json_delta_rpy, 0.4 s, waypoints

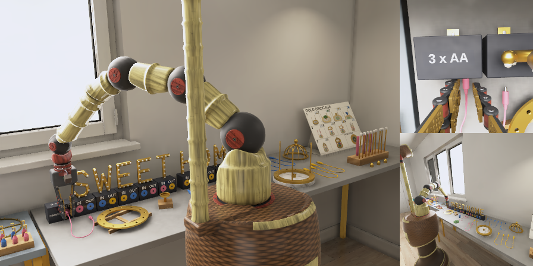R 672 374 46, 5 0 -100, 1 -100 0, 22. Base. Camera -814 682 671, 83 -52 -22, -54 -84 -3

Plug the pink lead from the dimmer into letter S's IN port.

{"arm": {"position": {"x": -11.7, "y": -13.7, "z": 15.0}, "rotation": {"roll": 0.0, "pitch": -0.2, "yaw": -0.3}}}
